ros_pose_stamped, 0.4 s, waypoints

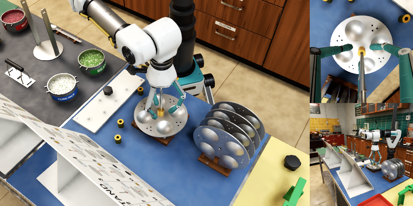R 643 -301 68, 0 0 -100, -63 78 0, 47, tips 0 -30 199, 26 15 199, -26 15 199. Base. Camera 1222 -485 879, -59 17 -79, 28 96 0
pose: {position: {x: 0.6432, y: -0.3013, z: 0.0681}, orientation: {x: -0.334, y: 0.943, z: 0.001, w: 0.002}}
gripper: {position: 0.0469}
thumb: {thumb_x: 0.0000, thumb_y: -0.0304, thumb_z: 0.1990}
index: {index_x: 0.0255, index_y: 0.0147, index_z: 0.1993}
middle: {middle_x: -0.0258, middle_y: 0.0147, middle_z: 0.1990}
base: {forward: 0.0000, left: 0.0000, turn_left: 0.000}

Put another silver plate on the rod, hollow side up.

pose: {position: {x: 0.6424, y: -0.3001, z: 0.1638}, orientation: {x: -0.334, y: 0.943, z: 0.000, w: 0.001}}
gripper: {position: 0.0988}
thumb: {thumb_x: 0.0000, thumb_y: -0.0573, thumb_z: 0.1990}
index: {index_x: 0.0499, index_y: 0.0287, index_z: 0.1994}
middle: {middle_x: -0.0501, middle_y: 0.0291, middle_z: 0.1991}
base: {forward: 0.0001, left: -0.0001, turn_left: 0.000}
